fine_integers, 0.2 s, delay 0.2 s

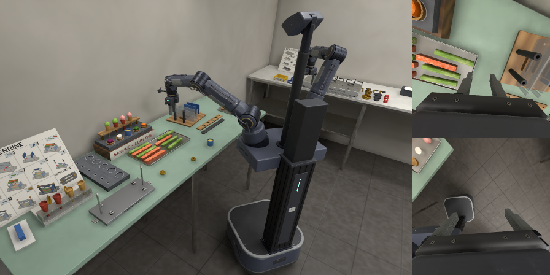R 388 -409 314, 0 0 -100, 0 -100 0, 110. L 502 555 149, 0 0 -100, 78 -63 1, 40. Base. Camera -1084 862 888, 81 -29 -50, -32 -95 3
38848,-40875,31356,-31411,20,73,11000,50188,55462,14885,28299,13523,32,4003,0,0,0

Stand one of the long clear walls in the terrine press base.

38747,-40874,31431,-31393,0,36,11000,50035,55490,14926,28309,13557,39,4003,3921,-6974,-1370
